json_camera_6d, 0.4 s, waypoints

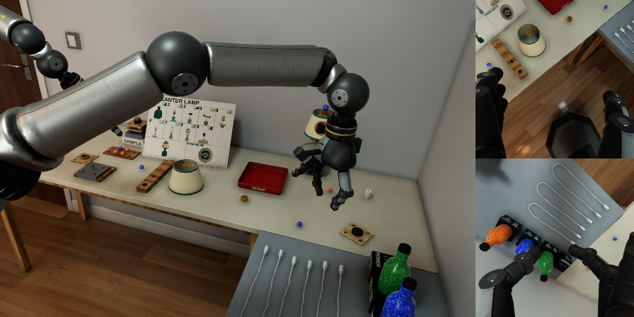R 198 82 768, -4 87 48, -40 -46 80, 37, tips 0 -28 145, 23 98 133, 0 26 147, -23 98 133. L -391 -113 1089, 47 61 64, 46 44 -77, 126, tips 0 76 145, 23 -74 147, 0 -74 147, -23 -74 147. Base. Camera 826, 5 -88 -48
{"right": {"position": [0.198, 0.082, 0.768], "rotation": [-0.917, 0.158, -0.367, -0.397, -0.458, 0.795], "gripper": 0.037, "thumb": [0.000, -0.028, 0.145], "index": [0.023, 0.098, 0.133], "middle": [0.000, 0.026, 0.147], "ring": [-0.023, 0.098, 0.133]}, "left": {"position": [-0.391, -0.113, 1.089], "rotation": [0.750, -0.657, 0.071, 0.461, 0.443, -0.768], "gripper": 0.126, "thumb": [0.000, 0.076, 0.145], "index": [0.023, -0.074, 0.147], "middle": [0.000, -0.074, 0.147], "ring": [-0.023, -0.074, 0.147]}, "base": [0.000, 0.000, 0.000]}

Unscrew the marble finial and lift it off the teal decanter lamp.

{"right": {"position": [0.197, 0.082, 0.767], "rotation": [-0.917, 0.158, -0.366, -0.397, -0.459, 0.795], "gripper": 0.037, "thumb": [0.000, -0.029, 0.145], "index": [0.023, 0.102, 0.130], "middle": [0.000, 0.026, 0.146], "ring": [-0.023, 0.102, 0.130]}, "left": {"position": [-0.392, -0.113, 1.089], "rotation": [0.750, -0.658, 0.070, 0.461, 0.444, -0.768], "gripper": 0.126, "thumb": [0.000, 0.076, 0.145], "index": [0.023, -0.074, 0.147], "middle": [0.000, -0.074, 0.147], "ring": [-0.023, -0.074, 0.147]}, "base": [0.094, -0.013, 0.070]}
